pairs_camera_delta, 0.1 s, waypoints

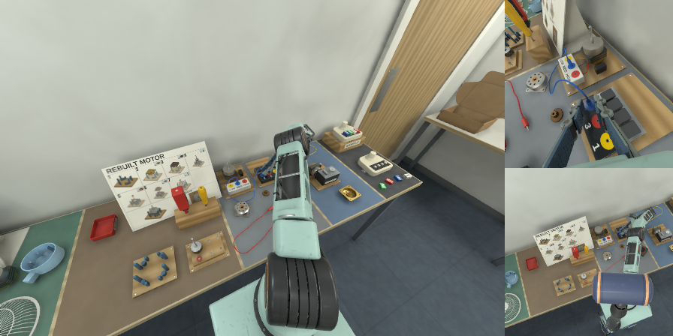R 72 10 966, -65 62 43, -19 -68 70, 23. Base. Camera 758, 0 -72 -70

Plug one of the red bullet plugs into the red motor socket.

position x=+8 y=-40 z=-36 rotation rx=-0.1 ry=+0.0 rz=+0.0 | base forward=+0 left=+0 turn_left=+0.0
